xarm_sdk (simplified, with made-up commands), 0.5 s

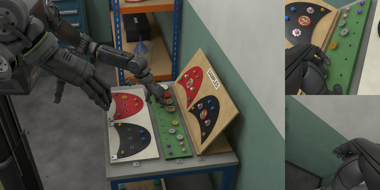R 365 -389 546, 0 0 -100, 100 0 0, 81, tips 13 -10 103, 18 89 104, 3 90 105, -11 90 102, -24 88 86. L 499 216 42, 0 0 -100, -87 50 0, 25, tips 13 -13 91, 14 -65 92, 5 -36 62, -8 -34 55, -18 -33 50. Base. Camera 517 -872 923, -5 80 -60, 100 5 -2
right.set_servo_cartesian([365.1, -388.6, 545.8, -179.9, -0.1, 90.1])
right.set_gripper_position(850)
right.move_thumb(12.5, -10.4, 103.3)
right.move_index(17.8, 89.0, 104.3)
right.move_middle(3.3, 89.6, 105.3)
right.move_ring(-10.5, 89.9, 102.2)
right.move_little(-23.7, 87.8, 85.8)
left.set_servo_cartesian([498.7, 215.7, 42.4, 179.9, -0.3, -119.9])
left.set_gripper_position(265)
left.move_thumb(13.2, -13.2, 90.8)
left.move_index(13.8, -65.4, 91.7)
left.move_middle(5.3, -36.5, 61.9)
left.move_ring(-7.9, -33.9, 55.0)
left.move_little(-17.8, -32.9, 49.6)
base.move(0.0, 0.0, 0.0)

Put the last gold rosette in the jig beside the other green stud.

right.set_servo_cartesian([365.3, -389.7, 545.4, -179.8, -0.2, 90.1])
left.set_servo_cartesian([582.9, 149.5, 22.2, 179.9, 0.1, -103.5])
left.set_gripper_position(266)
left.move_thumb(13.3, -13.7, 90.8)
left.move_index(13.8, -65.4, 91.6)
left.move_middle(5.3, -36.6, 61.5)
left.move_ring(-7.9, -34.0, 54.8)
left.move_little(-18.0, -32.6, 49.3)
base.move(0.0, 0.1, 0.0)
